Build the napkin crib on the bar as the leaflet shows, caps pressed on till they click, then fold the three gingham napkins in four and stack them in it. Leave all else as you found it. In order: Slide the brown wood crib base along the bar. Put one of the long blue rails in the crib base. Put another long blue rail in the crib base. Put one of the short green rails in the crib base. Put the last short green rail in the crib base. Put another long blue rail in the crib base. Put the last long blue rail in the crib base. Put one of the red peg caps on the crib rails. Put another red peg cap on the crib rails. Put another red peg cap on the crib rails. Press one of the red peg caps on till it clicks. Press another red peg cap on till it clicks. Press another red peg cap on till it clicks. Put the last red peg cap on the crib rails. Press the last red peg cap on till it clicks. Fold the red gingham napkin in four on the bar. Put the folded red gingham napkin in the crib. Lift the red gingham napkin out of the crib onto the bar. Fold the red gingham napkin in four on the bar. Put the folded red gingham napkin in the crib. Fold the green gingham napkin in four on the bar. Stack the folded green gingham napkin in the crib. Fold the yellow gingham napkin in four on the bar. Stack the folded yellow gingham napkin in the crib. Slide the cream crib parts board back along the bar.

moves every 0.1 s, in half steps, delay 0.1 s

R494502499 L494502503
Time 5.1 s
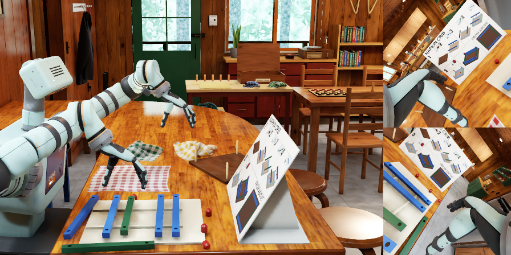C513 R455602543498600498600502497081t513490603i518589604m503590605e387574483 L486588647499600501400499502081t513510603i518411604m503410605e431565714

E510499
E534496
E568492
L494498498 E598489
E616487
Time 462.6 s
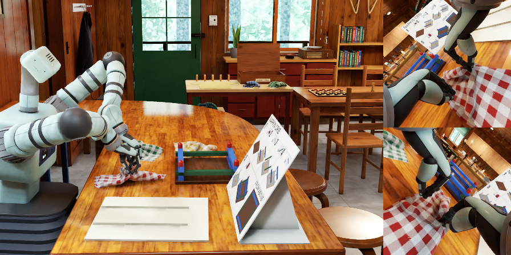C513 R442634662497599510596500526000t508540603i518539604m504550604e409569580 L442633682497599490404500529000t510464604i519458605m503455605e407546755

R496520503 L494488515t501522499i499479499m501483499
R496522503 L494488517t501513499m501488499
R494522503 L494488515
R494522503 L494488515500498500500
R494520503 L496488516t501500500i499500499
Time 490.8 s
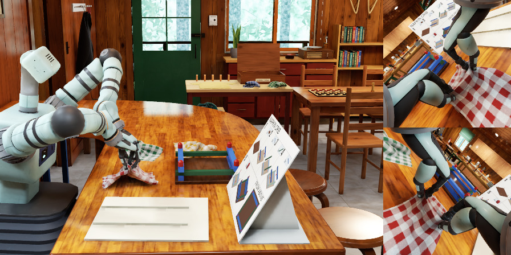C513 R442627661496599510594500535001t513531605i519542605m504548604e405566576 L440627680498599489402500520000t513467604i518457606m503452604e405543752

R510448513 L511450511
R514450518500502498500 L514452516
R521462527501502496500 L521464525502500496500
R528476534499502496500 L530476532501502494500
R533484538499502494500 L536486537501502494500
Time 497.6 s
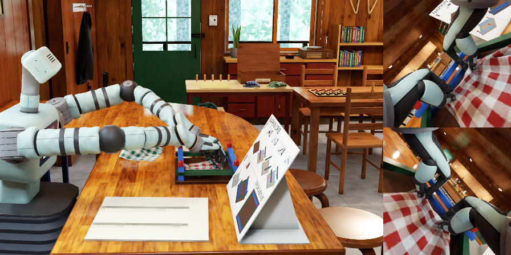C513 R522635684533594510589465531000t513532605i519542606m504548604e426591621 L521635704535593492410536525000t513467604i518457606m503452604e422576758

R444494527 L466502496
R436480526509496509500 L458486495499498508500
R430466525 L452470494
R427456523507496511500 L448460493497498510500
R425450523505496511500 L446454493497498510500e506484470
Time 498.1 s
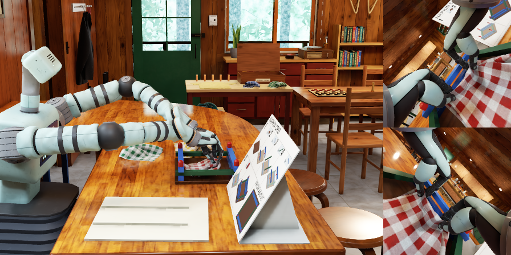C513 R518628684532594511589466531000t513532605i519542606m504548604e425587618 L517628704534594492409534524000t513467604i518458606m503452604e420572759

R427450523503494510500 L448452495499498510500e504484472
R431450520e499488522 L450452494499500508500e505490474
R435452516501494508500 L452452494499500508500
R436450512 L453450492
R438450510499496508500 L455450492499498506500
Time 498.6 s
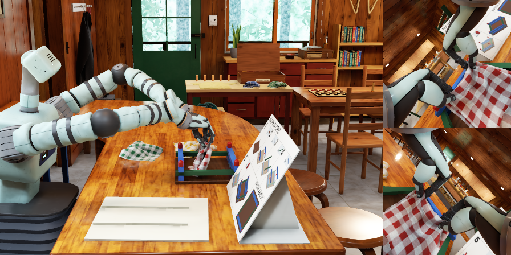C513 R510613683528595511590470531000t513532605i519542606m504548604e423576613 L509613703529595491408530524000t513467604i518458606m503453604e414559762

R440450509499496508500 L457448493
R440450509 L457448493501500504500
R439456502499496506500 L451454490501500506500
R438464494499496508500 L447460485501502508500e511498473
R435470490499498510500 L444468483501502510500
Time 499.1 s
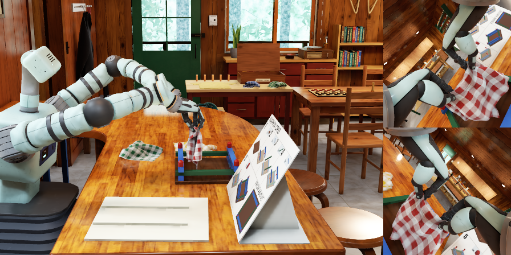C513 R499598682524596511592474529000t513532605i519542606m504548604e419566608 L498599701525596491406526524000t513467604i518457606m503453604e407551765

R434476484498498512500 L440474480503500510500
R434480484498498512500e496496498 L438478478501500510500
R434480484499498510500e498498498 L440480478501500510500
R436480482499500510500 L440482480501500510500
R438488480498502512500 L440486478501500510500
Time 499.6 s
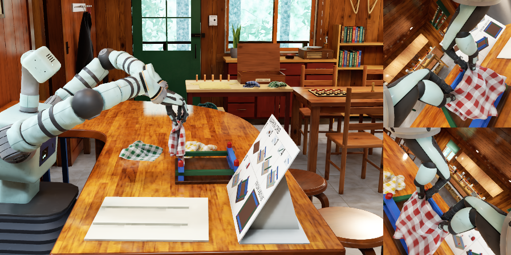C513 R483592677515598511594482530000t513532605i519542606m504548604e413558599 L483592696516598491405518525000t513467604i518457606m503453604e401544765

R442504479498502514500 L442504477500502512500
R448522477500502512500 L446524477500502512500
R456530482501502510500 L456530480501502510500
R464528485499502510500 L464528483501500510500
R473520489499500508500 L473522489499500508500e536518472
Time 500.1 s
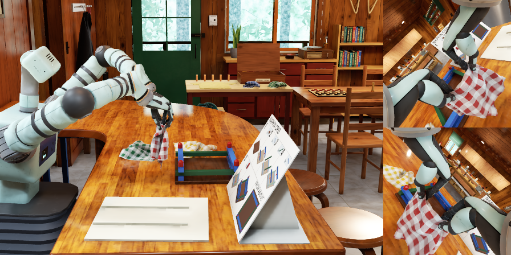C513 R470595671506599511596491528000t512532605i519542606m504548604e408556591 L470595690506599491404508526000t513466604i518457606m503453604e398541764

R479512493499500506500 L479514493
R486506498 L486506496
hold
hold
hold
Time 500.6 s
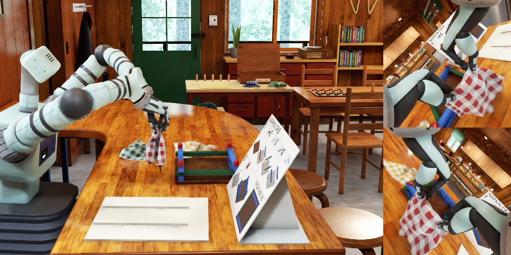C513 R467598670502599510596495528000t512532605i519542606m504548604e407556589 L467598689503599490404506526000t513466604i518457606m503453604e398540763

hold
hold
hold
hold
hold
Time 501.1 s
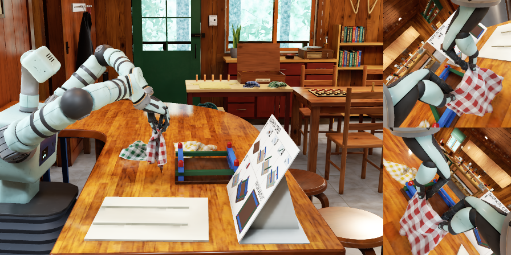C513 R468598670502599510596495528000t512532605i519542606m504548604e408556589 L467598689503599490404506526000t513466604i518457606m503453604e398540763

hold
hold
R494498499
hold
hold
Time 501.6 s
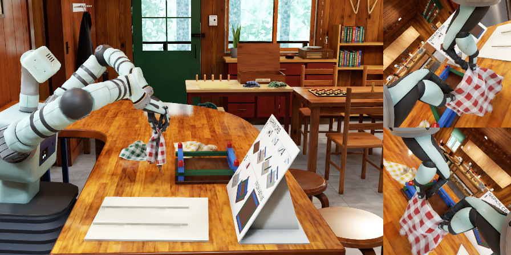C513 R468598669502599510596495528000t512532605i519542606m504548604e407556589 L467598689503599490404506526000t513466604i518457606m503453604e398540763

R494500501
hold
hold
hold
hold
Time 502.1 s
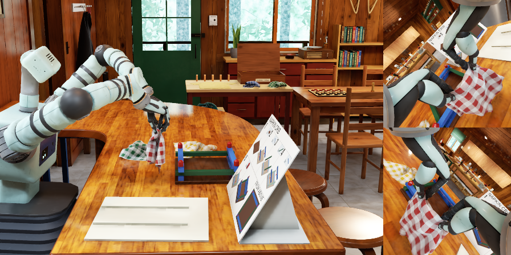C513 R468598669502599510596495528000t512532605i519542606m504548604e407556589 L467598689503599490404506526000t513466604i518457606m503453604e398540763

hold
hold
hold
hold
hold
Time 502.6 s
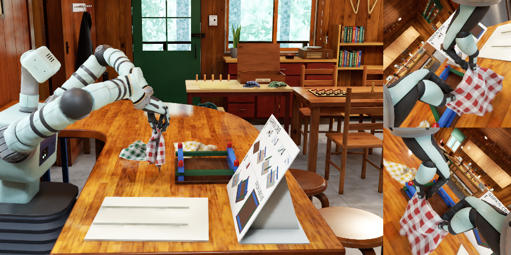C513 R467598669502599510596495528000t512532605i519542606m504548604e407556589 L467598689503599490404506526000t513466604i518457606m503453604e398540763

R496510503 L496512501
R497524506 L496524503502500502500
R495536507 L493536505
R489542507500500502500 L489544507500500502500
R475540505499500504500 L475540505499500504500
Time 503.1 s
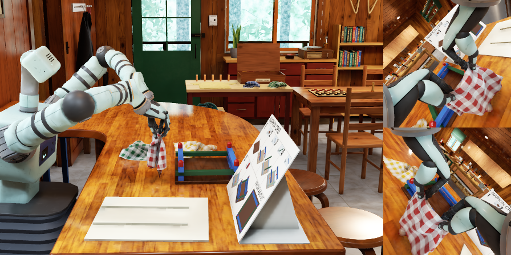C513 R468604670502599510596495528000t512532605i519542606m504548604e409558589 L467604690502600491404505526000t513466604i518457606m503453604e399541763

R463534503499500506500 L463534503499500506500
R457528503499500506500 L458532501501500506500
R455528502501500504500 L456532500501500504500
R457532503 L458532499
R460534501500500502500 L460534499500500502500
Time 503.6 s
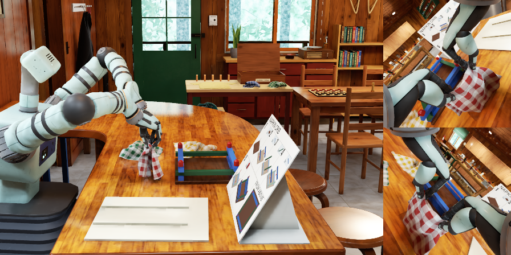C513 R459613671498599511596499528000t512532605i519542606m504548604e409560588 L458613691498600490404501526000t513466604i518457606m503453604e399543765

R462536501 L460536499
R461536503 L460536501
R459534503 L460536501e530520484
R459534503 L460536501
R459534503 L458536499
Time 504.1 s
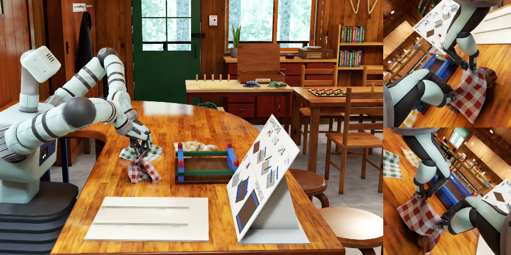C513 R449623671498599511596499528000t512532605i519542606m504548604e410562587 L449623691498599490404500527000t513466604i518457606m503453604e400543765

R459534503 L460538499
R459534503 L460536499
R459534503 L458536501
R457534503 L458534501
R455532504 L456532498
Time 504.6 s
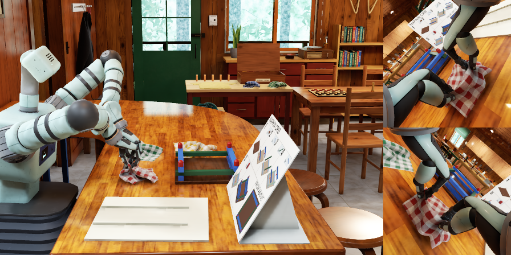C513 R440632671498599511596499528000t512532605i519542606m504548604e412565588 L439632691498599490404500527000t513466604i518457606m503453604e403546763

R459528503 L460528499
R465524504 L466526498
R473518503 L474520499
R481512504e508520499 L480514499
R486506502 L486508498
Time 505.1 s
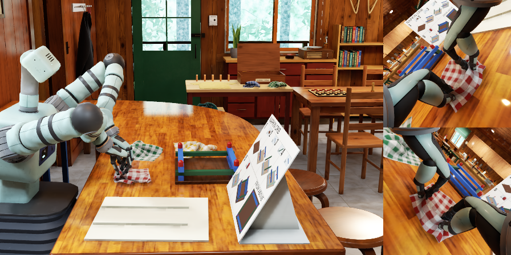C513 R432638672498599511596499528000t512532605i519542606m504548604e414567591 L432638691498600490404500527000t513466604i518457606m503453604e407548761

R490502503 L490504497500500500500
hold
hold
hold
R492502503t503525488i496481490m500497498 L490502499t503477489i497519491m501502498
R488502502t502511495i498495497m500503500 L488502498t501491496i499503498m500497500
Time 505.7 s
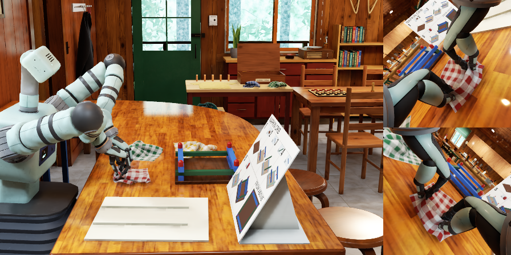C513 R431638672497599511596499528000t512532605i519542606m504548604e414567592 L431638691498599490404500527000t513466604i518457606m503453604e407549761

Rt501494499i500511500m500509501 Lt500508500i500489500m500490501
Rt500487500i500516500m500511502 Lt500514501i499484500m500489502
Rt501484501i499517500m500510502 Lt501517501i499483499m500490501
Rt500490501i499511500m500505501 Lt500511501i500490500m500495501
Ri499504500 Lt500504500
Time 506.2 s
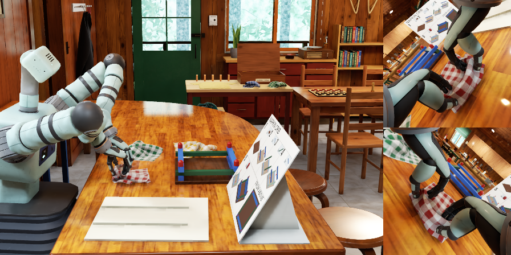C513 R431638671497599511596499528026t513521604i518558606m504559605e415567592 L431638691498599490404500527026t513479604i517441605m504441605e407549761

Li501500500
L492504497i500501500m500501500
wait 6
R491502505
hold
hold
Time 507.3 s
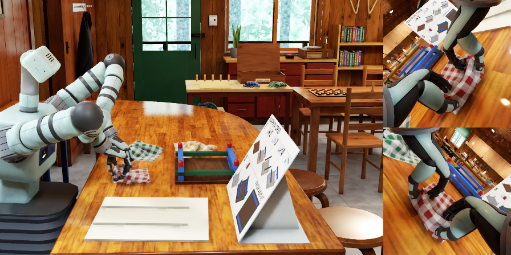C513 R431638672497599511596499528029t513518605i517560606m504560606e415567592 L430638691498599490404500527028t513481604i518440605m504441605e407549761

hold
R494484503 L494484497
R496466503 L496466498e487490508
R496458503 L496460498e483486510
R496462501 L496462498
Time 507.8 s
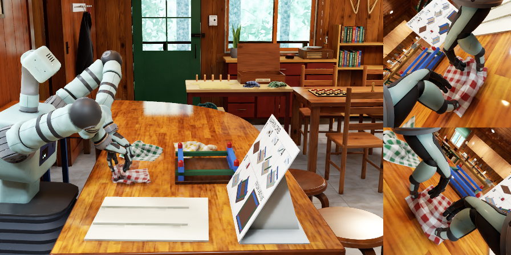C513 R431634672497599510596499528029t513518605i517560606m504560606e413564592 L431633691498599490404500527028t513481604i518440605m504441605e404546762

R496478503 L494478497
R496494503
hold
hold
R494500503 L494502497
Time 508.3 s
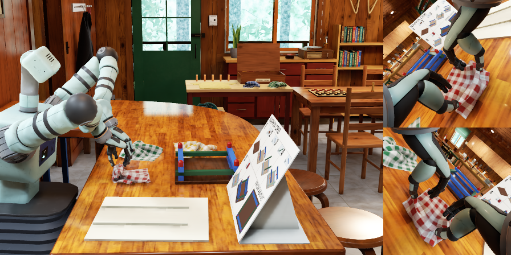C513 R431629672497599511596500528029t513518605i517560606m504560606e411560590 L431629691497599490404500527028t513481604i518440605m504441605e400542763

hold
hold
hold
hold
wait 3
L493502495
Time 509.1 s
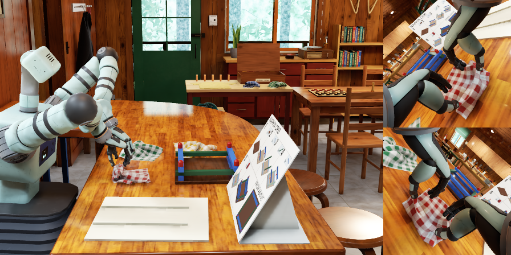C513 R431629672497599510596500528029t513518605i517560606m504560606e411560591 L431629691497599490404500527028t513481604i518440605m504441605e400542763

hold
L494502497
hold
hold
R494500499498496500500 L496502498500504500500t500502500i500498500m500498500
R495496493498494500500 L498502500502510500500
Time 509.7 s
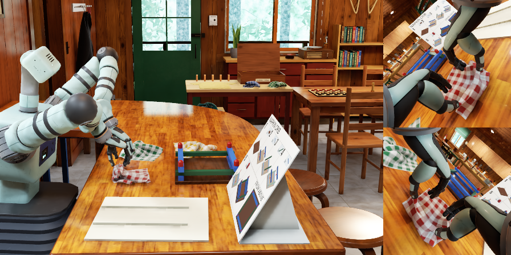C513 R431629672497599510596500528029t513518605i517560606m504560606e411560591 L431629691497599490404500527028t513481604i518440605m504441605e400542763

R496494487498490500500 L502504500502516498500
R494494483498488500500 L504504501500520498500
R494494481498488500500 L506504503502522500500
R496492481498486500500 L506504503502522500500
R496492483498486498500 L504504502502520498500
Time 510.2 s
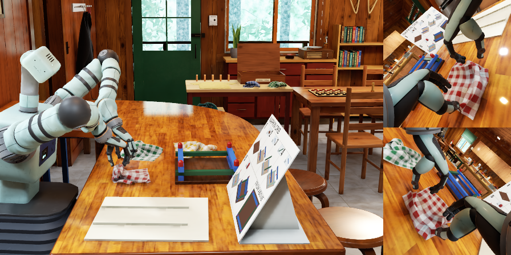C513 R432627667497600508592500538029t513518605i517560606m504560606e407561584 L434630692497600492410500544032t513483604i518439606m503439605e400546768

R496494483498488498500 L504504502502520498500
R494494481498488500500 L502504502502522498500
R494492481498486500500 L502504502502522500500
R496492483498486500500 L502506502502522500500
R496492483498486500500 L502506502502522498500
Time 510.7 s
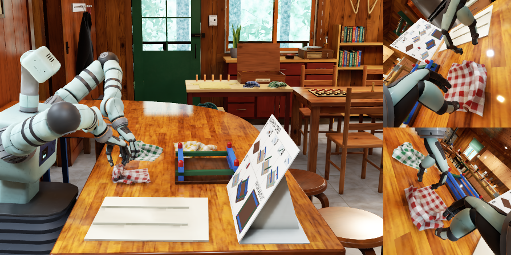C513 R432625661498600506587499550029t513518605i517560606m504560606e402564575 L437630693497600494421501561032t513483604i518439606m503439605e399549773

R496492483498488500500 L504506502502520498500
R496492483498488498500 L502506502502520500500
R496492481498486498500 L501506504502522500500
R496492481498486500500 L501506504502522498500
R496494481498488500500 L502506502502522498500
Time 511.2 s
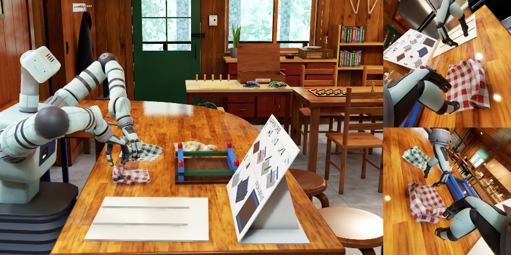C513 R433623655499600504579499561029t513518605i517560606m504560606e396565567 L440630695497600496435501576032t513483604i518439606m503439605e398550776

R496494481498488500500 L502506502502522498500
R496492483498486500500 L504506502502522498500
R498492484498486500500 L504506502502522498500
R498492482498486500500 L503506504502522498500
R496492481498488498500 L503504504502520496500
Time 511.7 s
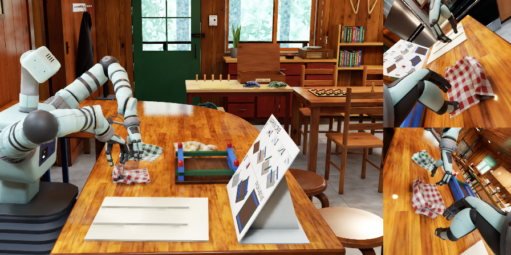C513 R433621649498600502571499571029t513518605i517560606m504560606e390567562 L443630696498600498453501588032t513483604i518439606m503439605e399553778

R496492483498488498500 L503502504502520496500
R496492483498486500500 L503502504502522498500
R496492483498488500500 L503504504502520498500
R498494486498490500500 L504502502500516498500
R497496492 L502502502500510498500
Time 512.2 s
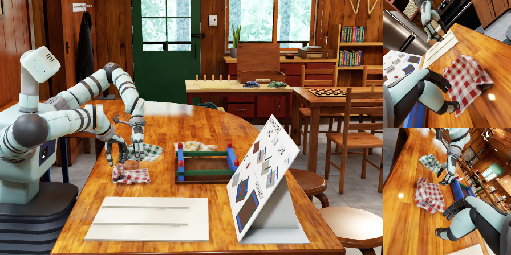C513 R434619644500600501562500578029t513518605i517560606m504560606e385568558 L446630697499600499471500596032t513483604i518439606m503439605e402561782

R495496495500496500500 L500502502502506498500
hold
hold
hold
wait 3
R496500501
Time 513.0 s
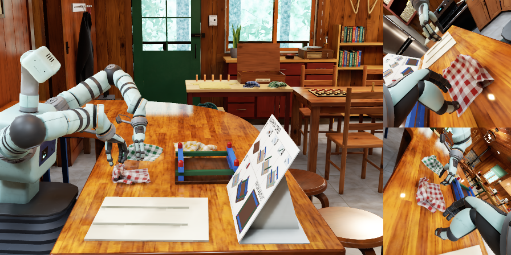C513 R434618643500600500560500580029t513518605i517560606m504560606e383569557 L447630698500600500475500597032t513483604i518439606m503439605e403563782

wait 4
R496498503 L496502501
hold
hold
hold
L498508498
L501516494
L503526490
L503532488
